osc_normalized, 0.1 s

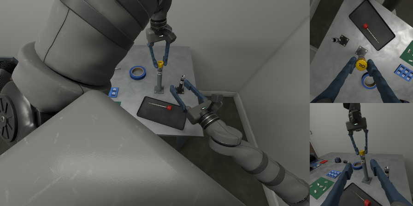R 396 171 234, 42 90 -10, 91 -42 -1, 52. L 474 336 217, -5 -13 -99, -86 51 -2, 30. Camera 73 43 651, 40 33 -85, 63 -78 0

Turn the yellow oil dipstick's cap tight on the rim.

[0.000, 0.000, 0.000, 0.000, 0.000, 0.000, 0.16, 0.000, 0.000, 0.000, -0.016, -0.049, -0.308, 1.00]
